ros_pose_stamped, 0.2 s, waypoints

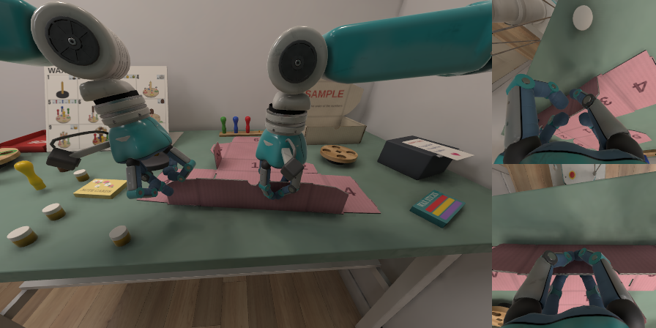R 411 -76 898, 1 1 -100, 79 62 1, 1, tips 0 -6 121, 7 0 123, 0 8 123, -8 0 122. L 406 122 917, -4 -21 -98, 12 97 -22, 6, tips 0 0 124, 19 0 91, 0 -20 91, -19 0 91. Base. Head -3 30. Camera 166 -5 1105, 86 -5 -50, -5 -100 0
right_pose: {position: {x: 0.4113, y: -0.0757, z: 0.8982}, orientation: {x: -0.436, y: -0.900, z: -0.008, w: 0.001}}
right_gripper: {position: 0.0006}
right_thumb: {thumb_x: 0.0000, thumb_y: -0.0061, thumb_z: 0.1215}
right_index: {index_x: 0.0067, index_y: 0.0000, index_z: 0.1225}
right_middle: {middle_x: 0.0000, middle_y: 0.0079, middle_z: 0.1226}
right_ring: {ring_x: -0.0077, ring_y: 0.0000, ring_z: 0.1224}
left_pose: {position: {x: 0.4063, y: 0.1223, z: 0.9174}, orientation: {x: -0.061, y: -0.992, z: 0.109, w: 0.011}}
left_gripper: {position: 0.0061}
left_thumb: {thumb_x: 0.0000, thumb_y: -0.0003, thumb_z: 0.1236}
left_index: {index_x: 0.0189, index_y: 0.0000, index_z: 0.0908}
left_middle: {middle_x: 0.0000, middle_y: -0.0198, middle_z: 0.0911}
left_ring: {ring_x: -0.0194, ring_y: 0.0000, ring_z: 0.0907}
base: {forward: 0.0000, left: 0.0000, turn_left: 0.000}
head: {pan: -0.054, tilt: 0.524}

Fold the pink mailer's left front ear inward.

right_pose: {position: {x: 0.4105, y: -0.0755, z: 0.8899}, orientation: {x: -0.437, y: -0.899, z: -0.005, w: 0.003}}
right_gripper: {position: 0.0000}
right_thumb: {thumb_x: 0.0000, thumb_y: 0.0212, thumb_z: 0.0969}
right_index: {index_x: -0.0315, index_y: 0.0000, index_z: 0.0806}
right_middle: {middle_x: 0.0000, middle_y: -0.0302, middle_z: 0.0815}
right_ring: {ring_x: 0.0303, ring_y: 0.0000, ring_z: 0.0815}
left_pose: {position: {x: 0.4160, y: 0.1229, z: 0.9161}, orientation: {x: -0.061, y: -0.992, z: 0.109, w: 0.012}}
left_gripper: {position: 0.0065}
left_thumb: {thumb_x: 0.0000, thumb_y: 0.0000, thumb_z: 0.1241}
left_index: {index_x: 0.0190, index_y: 0.0000, index_z: 0.0907}
left_middle: {middle_x: 0.0000, middle_y: -0.0197, middle_z: 0.0911}
left_ring: {ring_x: -0.0195, ring_y: 0.0000, ring_z: 0.0906}
